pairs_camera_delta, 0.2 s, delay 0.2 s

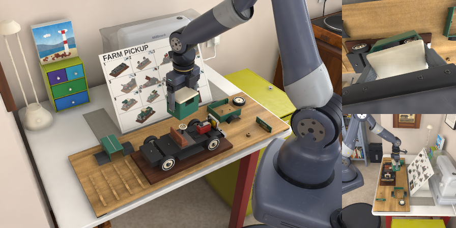R 39 -46 1117, 0 79 62, 74 -42 53, 88. Camera 822, 0 -79 -61

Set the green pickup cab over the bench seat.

position x=+0 y=+16 z=-24 rotation rx=-0.1 ry=+26.5 rz=+20.9 grip=-11
